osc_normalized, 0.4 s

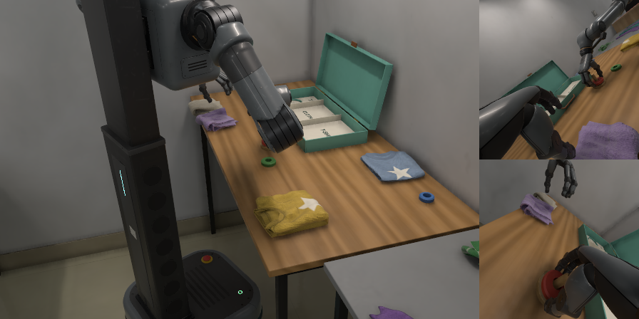R 350 -63 29, 1 0 -100, 53 85 1, 51, tips 18 11 124, 26 78 124, 6 77 125, -14 43 56. L 339 236 112, 26 -34 -91, -56 71 -42, 69, tips 17 -4 123, 27 -90 124, 6 -90 125, -16 -90 121. Base. Camera -523 -1154 725, 49 72 -48, 81 -58 -5

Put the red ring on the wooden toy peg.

[0.000, 0.000, 0.000, 0.000, 0.000, 0.000, -0.13, -0.003, -0.080, 0.005, 0.000, 0.037, 0.003, 0.000, 0.044, 0.007, 0.000, 0.000, 0.000, 0.000, 0.000, 0.000, 0.000, 0.000, 0.000, -0.45, 0.000, 0.000, 0.000, 0.000, 0.000, 0.000, 0.000, 0.000, 0.000, 0.000, 0.000, 0.000, 0.000, 0.000, 0.000]
